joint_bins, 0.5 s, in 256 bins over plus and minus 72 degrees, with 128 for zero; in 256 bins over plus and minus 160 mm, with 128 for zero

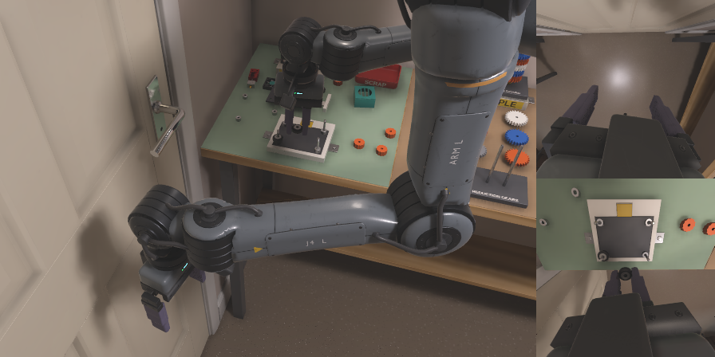R joints -4 6 -40 100 37 -94 72, 338 -74 89, 0 0 -100, -93 -37 0, 22. L joints -10 -6 31 101 -27 -90 -4, 330 380 70, 0 0 -100, 0 -100 0, 94. Torso joints 786. Base. Camera -23 729 852, 33 -61 -72, -88 -47 0

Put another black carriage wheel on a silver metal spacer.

129 121 156 120 106 131 89 33 128 128 128 128 128 128 128 255 128 128 128 128
